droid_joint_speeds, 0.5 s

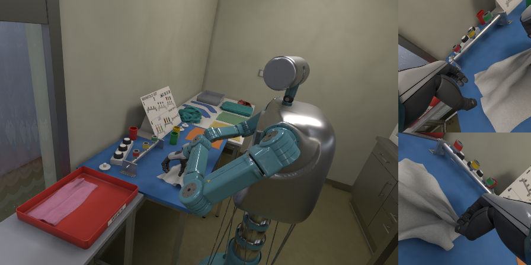R joints 31 40 -58 114 10 -74 62, 443 -171 22, 2 0 -100, 100 1 2, 0, tips 16 29 123, 21 44 123, 3 44 124. L joints 46 22 -69 114 11 -95 72, 433 49 82, 2 -1 -100, -100 -1 -2, 47, tips 15 -16 125, 21 -78 125, 4 -78 125. Torso joints 382. Base. Camera 138 918 724, 21 -88 -41, -94 -31 17

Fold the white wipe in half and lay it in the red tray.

[0.00, 0.00, 0.00, 0.00, 0.00, 0.00, 0.00, 1.00, 0.000, 0.000, 0.000, 0.000, 0.000, 0.000, 0.000, 0.000, 0.000, -0.05, -0.10, -0.06, -0.17, -0.10, 0.09, 0.03, 0.46, 0.000, 0.004, 0.000, 0.000, -0.005, 0.001, 0.000, -0.004, 0.000, 0.000, 0.000, 0.000, 0.000]
